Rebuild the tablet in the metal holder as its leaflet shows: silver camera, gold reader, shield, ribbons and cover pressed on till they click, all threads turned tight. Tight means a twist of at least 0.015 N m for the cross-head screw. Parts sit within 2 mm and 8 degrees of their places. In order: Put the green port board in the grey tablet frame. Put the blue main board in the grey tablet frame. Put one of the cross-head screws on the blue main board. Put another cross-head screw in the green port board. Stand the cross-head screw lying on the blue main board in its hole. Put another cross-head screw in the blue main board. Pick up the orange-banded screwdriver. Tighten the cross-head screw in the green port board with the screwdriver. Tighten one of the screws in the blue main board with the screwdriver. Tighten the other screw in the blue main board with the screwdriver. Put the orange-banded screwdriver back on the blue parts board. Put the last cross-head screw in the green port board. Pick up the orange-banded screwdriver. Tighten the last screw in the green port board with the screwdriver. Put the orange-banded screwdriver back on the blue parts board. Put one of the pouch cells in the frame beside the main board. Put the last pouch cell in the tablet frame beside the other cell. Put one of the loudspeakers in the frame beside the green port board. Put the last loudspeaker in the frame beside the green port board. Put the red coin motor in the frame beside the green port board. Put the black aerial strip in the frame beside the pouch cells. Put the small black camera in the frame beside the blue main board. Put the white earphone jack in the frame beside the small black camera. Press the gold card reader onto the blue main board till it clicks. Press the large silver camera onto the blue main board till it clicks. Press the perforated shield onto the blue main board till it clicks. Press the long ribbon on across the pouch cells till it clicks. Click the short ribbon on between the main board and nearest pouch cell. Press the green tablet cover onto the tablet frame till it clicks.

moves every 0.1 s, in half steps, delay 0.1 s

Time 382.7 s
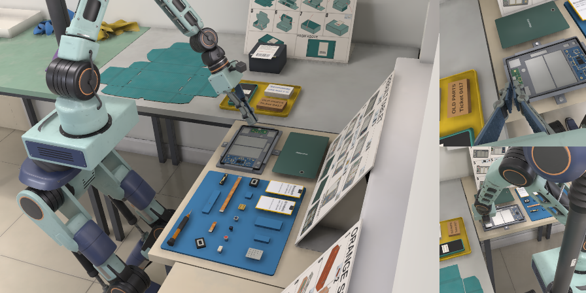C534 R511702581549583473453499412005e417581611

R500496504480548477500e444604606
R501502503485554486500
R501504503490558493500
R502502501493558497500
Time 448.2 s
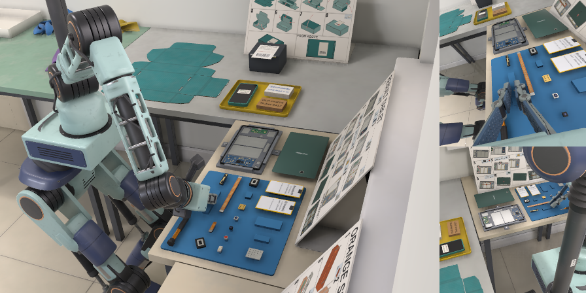C534 R479704489528568568593499463005e431589491

hold
hold
R500500500500502500500
R500500500502504501500
R500502500503504499500
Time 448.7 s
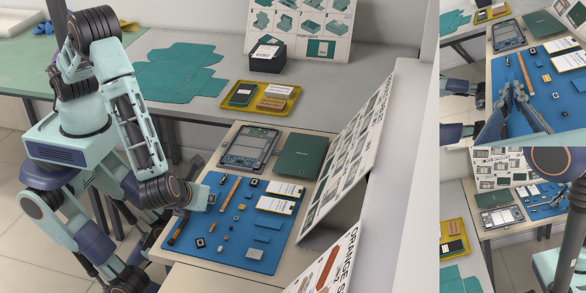C534 R479704489529568568592500461005e431589491

R500504500
hold
hold
hold
R500500500497500501500
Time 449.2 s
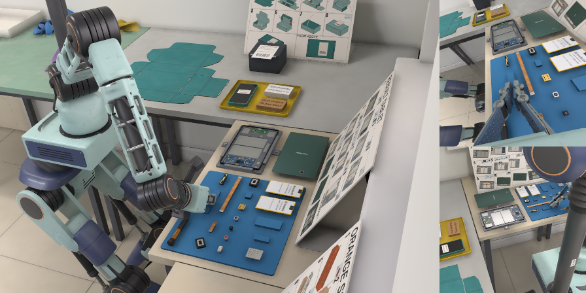C534 R479704489530567568592499460005e431590490

hold
R501500503
hold
hold
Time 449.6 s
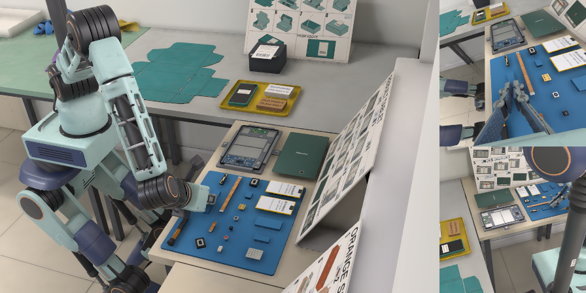C534 R479704490530568567592499460005e431589491

hold
R500500500503500499500
R500502500
R500502500503498499500
R500500500500494500500
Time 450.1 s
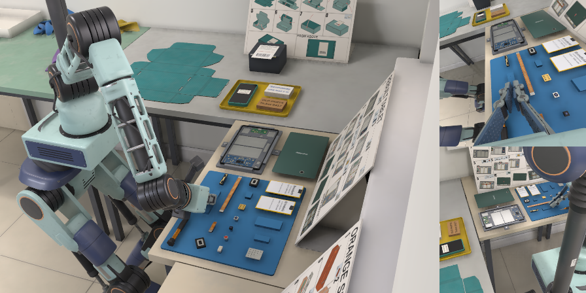C534 R479704490530566569592499461005e431590490

R498500499500492500500
R500500500500494500500
hold
hold
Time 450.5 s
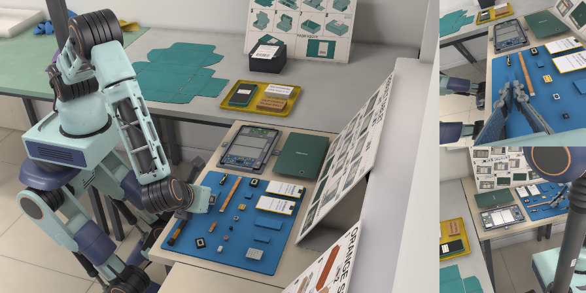C534 R479704490527567570594499465005e432591490

hold
hold
hold
hold
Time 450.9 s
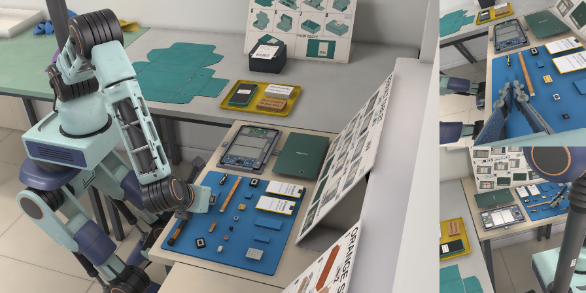C534 R479704490527567570594499465005e432591490

hold
hold
hold
hold
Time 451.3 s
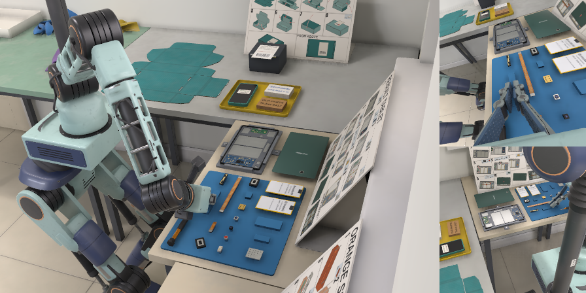C534 R479704490527567570594499465005e432591490

hold
hold
hold
hold
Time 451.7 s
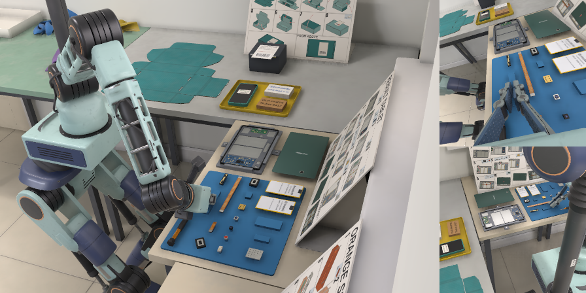C534 R479704490527567570594499465005e432591490

hold
hold
hold
hold
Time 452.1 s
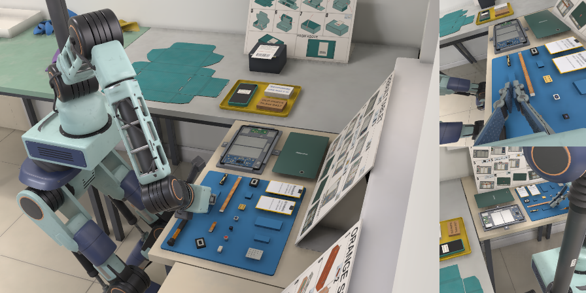C534 R479704490527567570594499465005e432591490

hold
hold
hold
hold
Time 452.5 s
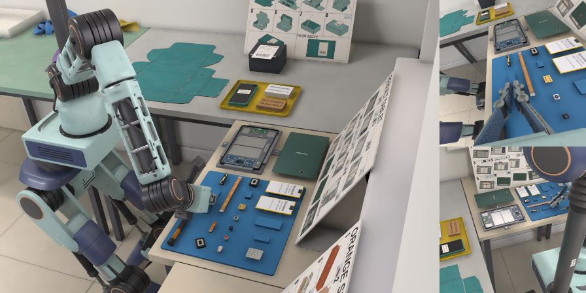C534 R479704490527567570594499465005e432591490

hold
hold
hold
R500500500500504500500
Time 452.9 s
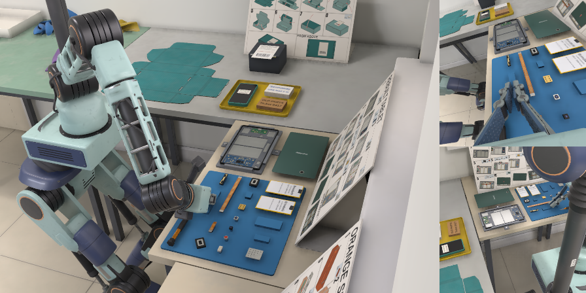C534 R479704490527567570594499465005e432591490

R500500500500510500500
R500500500497508501500
R501500498495502502500
hold
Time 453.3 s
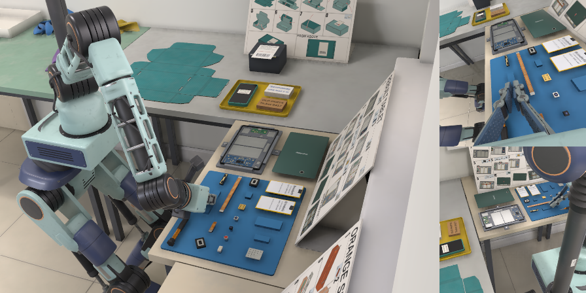C534 R479704490529568567592499461005e431589491

hold
hold
R500500500497496501500
R498500499496494503500
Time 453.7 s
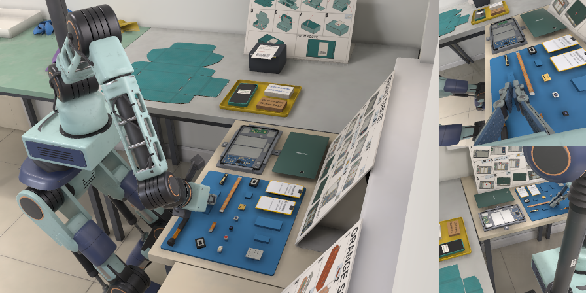C534 R479704490528569567592499462005e431589491

R500500500497496501500
hold
hold
hold
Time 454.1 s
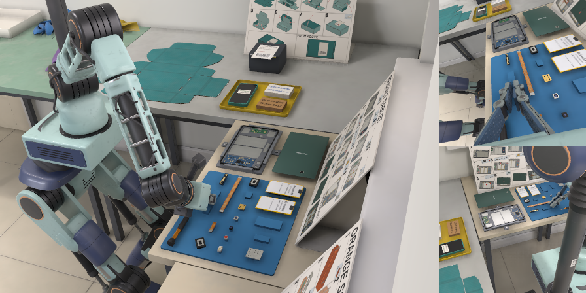C534 R479704490527570566593499463005e432589492

hold
hold
hold
hold
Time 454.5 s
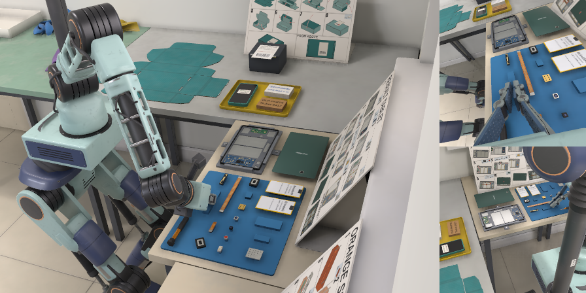C534 R479704490527570566593499463005e432589492

hold
hold
hold
R500500500502496501500
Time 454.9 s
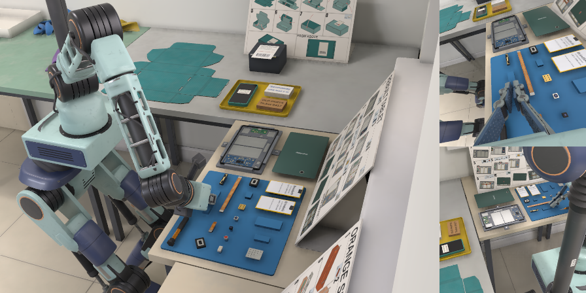C534 R479704490527570566593499463005e432589492

R500500500503494499500
R500500500503494499500
R497500501503494499500
R499502502503496499500
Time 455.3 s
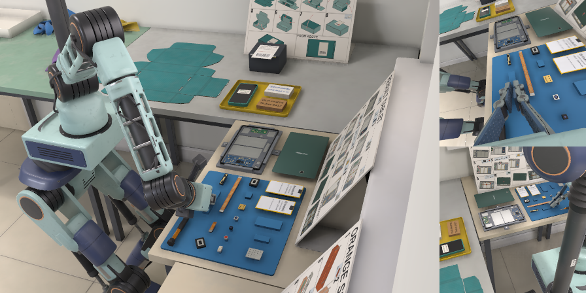C534 R479704490524568569595500468005e432590491

hold
hold
hold
hold
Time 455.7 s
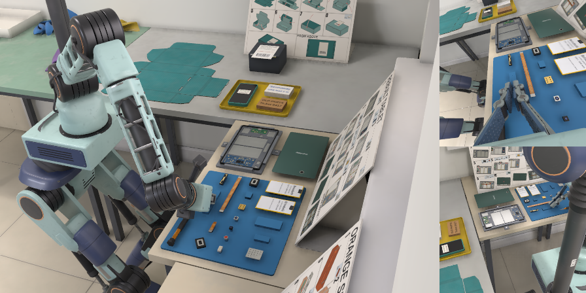C534 R479704490524568570595499468005e432591490

hold
hold
hold
hold
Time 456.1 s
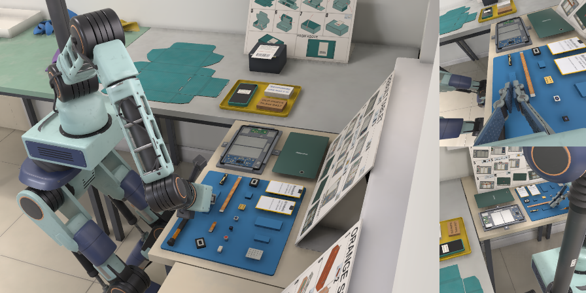C534 R479704490524568570595499468005e432591490

hold
hold
hold
hold
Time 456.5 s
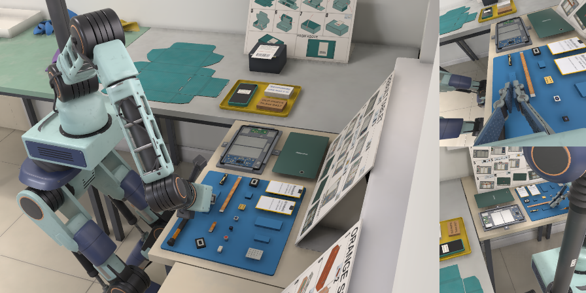C534 R479704490524568570595499468005e432591490

hold
hold
hold
hold
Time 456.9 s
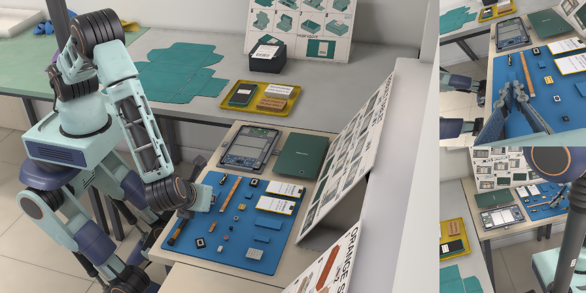C534 R479704490524568570595499468005e432591490

hold
hold
hold
hold
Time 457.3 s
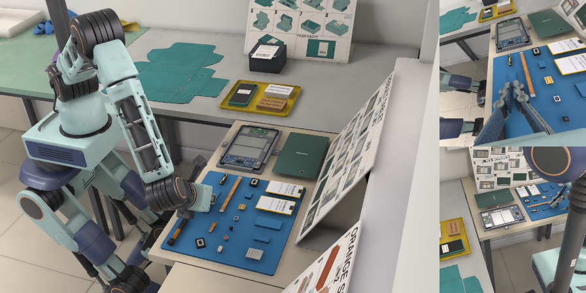C534 R479704490524568570595499468005e432591490

R501500498
hold
R500498500
R502498501
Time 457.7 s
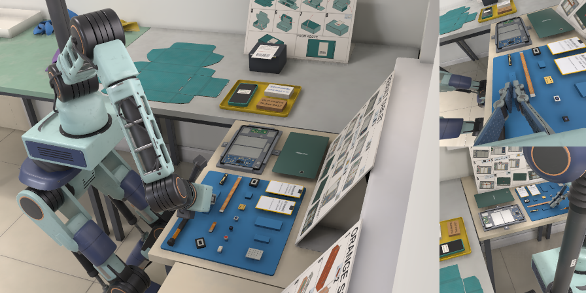C534 R479704490524568570595500468005e432591490

R502496501
R502494501
R501494503
hold
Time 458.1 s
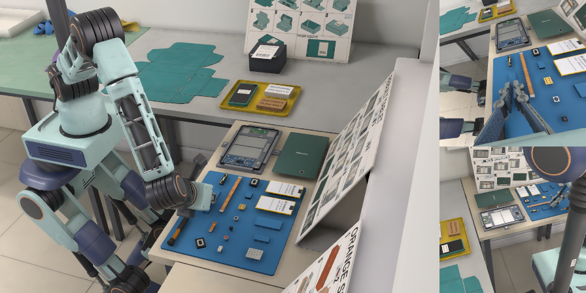C534 R479703490524568569595499468005e432590491

R500498500
hold
hold
hold
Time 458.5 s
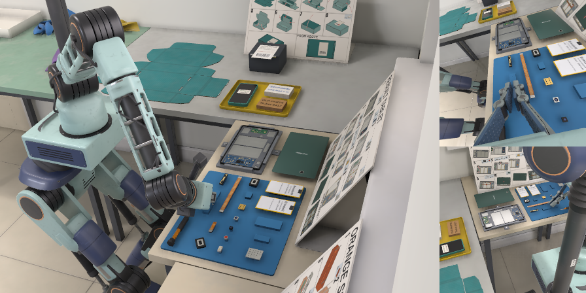C534 R479703490524568569595499468005e432590491

hold
hold
hold
hold
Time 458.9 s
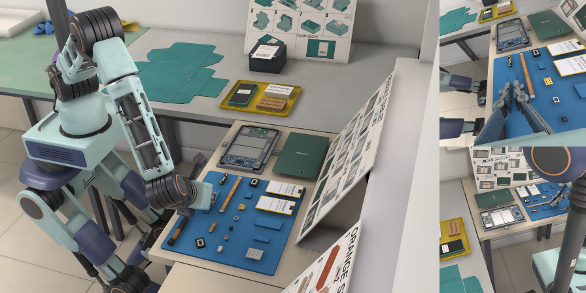C534 R479703490524568570595499468005e432590491

hold
hold
hold
hold
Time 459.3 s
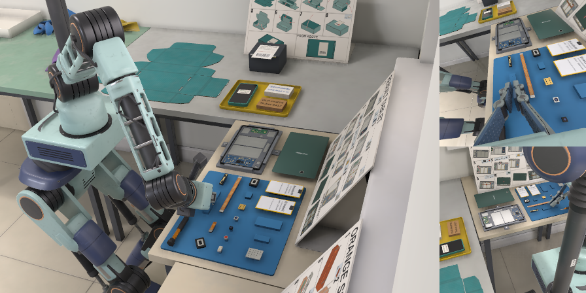C534 R479703490524568570595500468005e432590491

hold
R504500497503502508505
R508502493506506516500
R509502491506508519500
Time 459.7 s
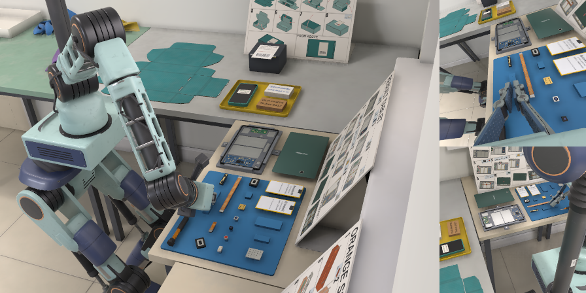C534 R480703489521568570594506466010e434591491

R506502492506508519500
R504502495
R503502499501502503500
hold
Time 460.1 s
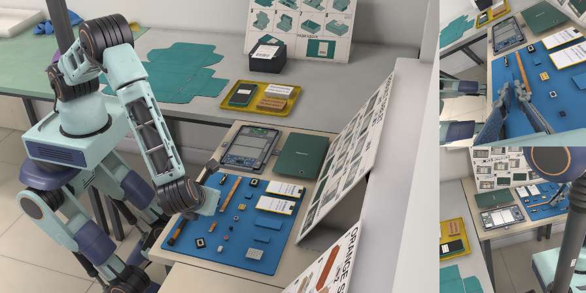C534 R481703488518567572592515463010e436594490

hold
hold
R501502498502502501500
R501504498
R500506500501502498500
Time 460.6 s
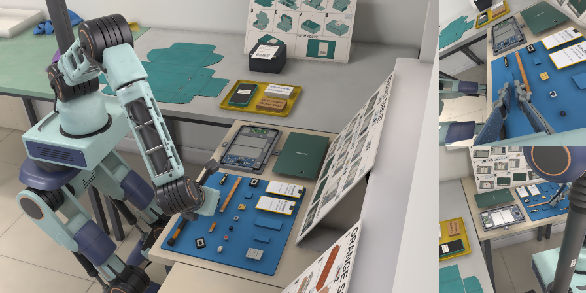C534 R481704488519567572591515462010e436595490

R499504502
hold
hold
hold
R501502498504500506500
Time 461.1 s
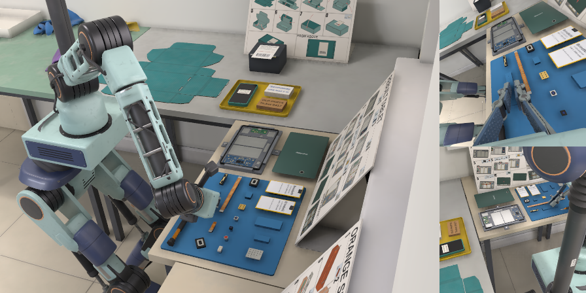C534 R481704488520566572591514462010e436595490

R501502498504500511500
R500502500503500508500
hold
hold
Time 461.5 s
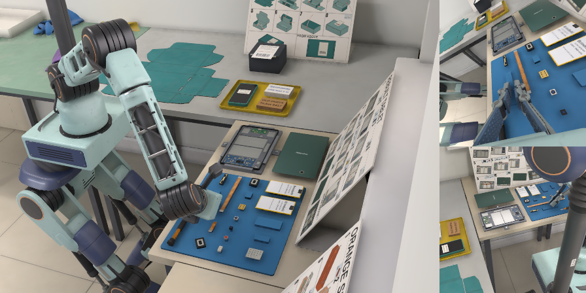C534 R481705488516566573590520462010e438596489

hold
hold
hold
hold
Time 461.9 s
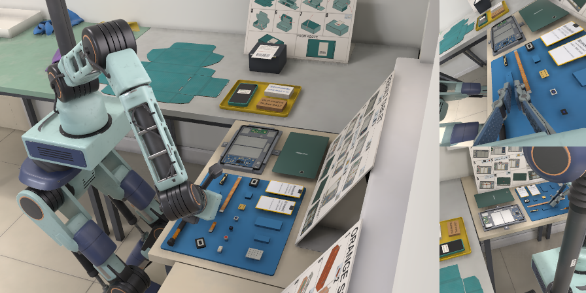C534 R481705488516566573590520462010e437596489

hold
hold
hold
hold
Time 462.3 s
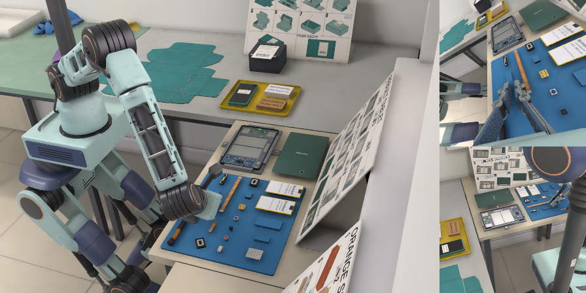C534 R481705488516566573590520462010e437596489

hold
hold
hold
hold
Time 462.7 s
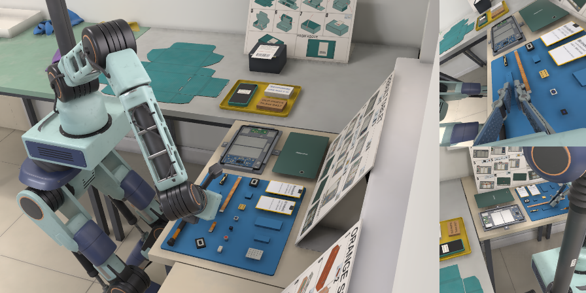C534 R481705488516566573590520462010e437596489

hold
hold
hold
hold
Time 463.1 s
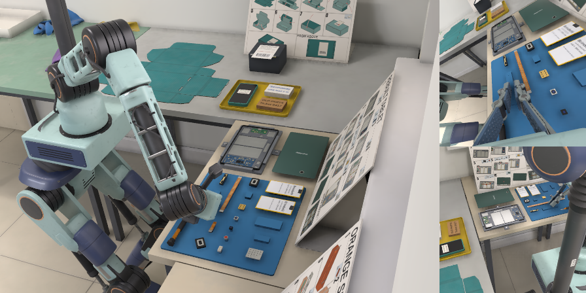C534 R481705488516566573590520462010e437596489

hold
hold
hold
hold
